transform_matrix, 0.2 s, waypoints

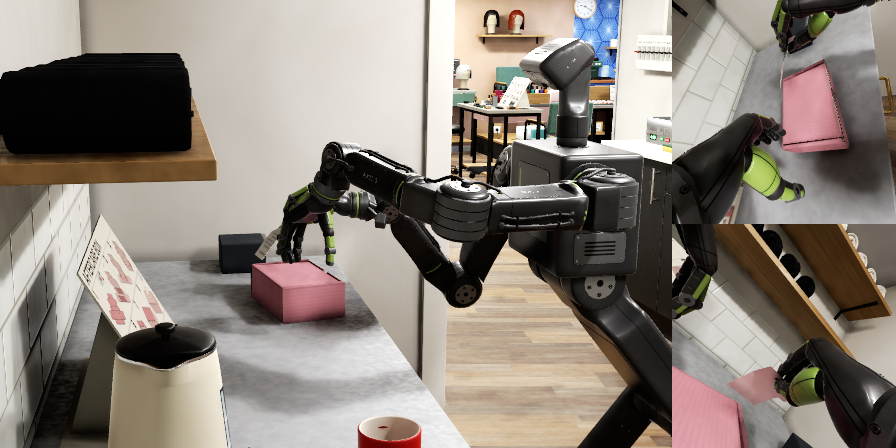R 572 -226 175, 82 -13 -55, 56 10 82, 0, tips 15 41 123, 21 52 125, 4 52 124, -12 47 121, -27 50 110. L 556 -8 140, -1 11 -99, -61 79 10, 80, tips 15 0 124, 21 -95 126, 4 -94 125, -13 -94 122, -28 -96 107. Base. Camera 815 1769 576, -17 -97 -20, -99 17 0
right matrix: 0.050 0.564 0.824 0.572 0.987 0.098 -0.127 -0.226 -0.152 0.820 -0.552 0.175; gripper: 0.000; thumb: 0.015 0.041 0.123; index: 0.021 0.052 0.125; middle: 0.004 0.052 0.124; ring: -0.012 0.047 0.121; little: -0.027 0.050 0.110
left matrix: -0.794 -0.607 -0.013 0.556 -0.605 0.789 0.110 -0.008 -0.057 0.095 -0.994 0.140; gripper: 0.080; thumb: 0.015 0.000 0.124; index: 0.021 -0.095 0.126; middle: 0.004 -0.094 0.125; ring: -0.013 -0.094 0.122; little: -0.028 -0.096 0.107
base: 0.000 0.000 0.000

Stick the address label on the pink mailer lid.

right matrix: 0.020 0.562 0.827 0.566 0.988 0.114 -0.102 -0.182 -0.152 0.819 -0.553 0.173; thumb: 0.017 0.051 0.120; index: 0.020 0.045 0.122; middle: 0.004 0.048 0.122; ring: -0.012 0.046 0.121; little: -0.028 0.051 0.110
left matrix: -0.794 -0.607 -0.012 0.556 -0.605 0.789 0.110 -0.009 -0.057 0.095 -0.994 0.140; ring: -0.013 -0.095 0.122
